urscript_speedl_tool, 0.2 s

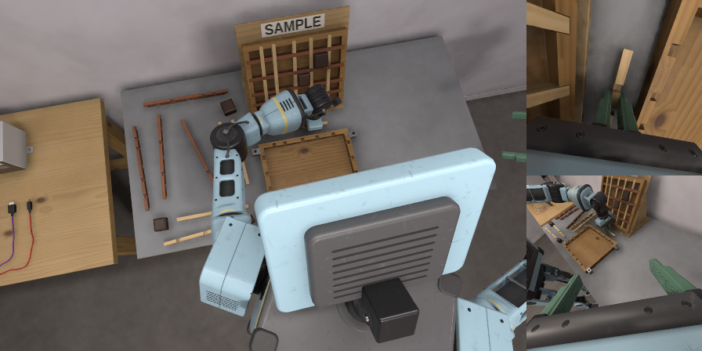R 640 763 281, -75 58 31, 40 3 91, 110. L 166 1095 439, 0 100 0, 15 0 -99, 11. Base. Camera 1113, 0 98 22, 100 0 0

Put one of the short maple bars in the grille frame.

speedl(in_tool([0.000, 0.000, 0.000, 0.00, 0.00, 0.00]), a=5) # right
rq_move(0) # right
speedl(in_tool([-0.001, 0.006, -0.089, 0.00, 0.00, 0.05]), a=5) # left
rq_move(255) # left
set_base([0.000, 0.000, 0.00])
